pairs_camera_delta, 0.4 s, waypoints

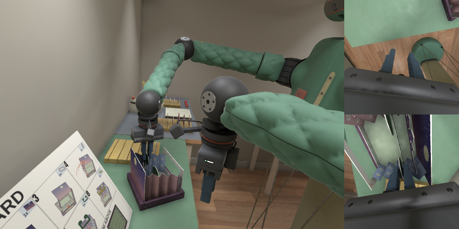R -97 156 741, -8 94 34, -90 8 -43, 11. L 79 169 432, -8 94 33, 40 -27 88, 30. Camera 519, 8 -94 -33

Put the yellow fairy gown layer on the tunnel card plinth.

R: position x=+1 y=-2 z=-1 grip=+3 | L: position x=+0 y=+0 z=+0
